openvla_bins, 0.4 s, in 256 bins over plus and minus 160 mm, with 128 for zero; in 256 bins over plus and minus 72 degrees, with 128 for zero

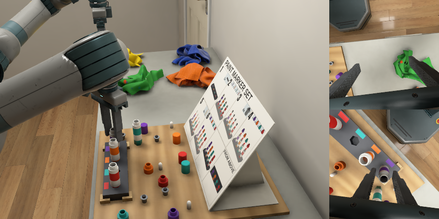R -164 81 1176, 4 87 50, -68 -34 65, 44. L -235 -237 1421, 4 86 50, -16 -49 86, 128. Camera 746, -4 -86 -50

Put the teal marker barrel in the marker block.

147 94 127 128 135 132 87 128 128 128 128 128 128 255
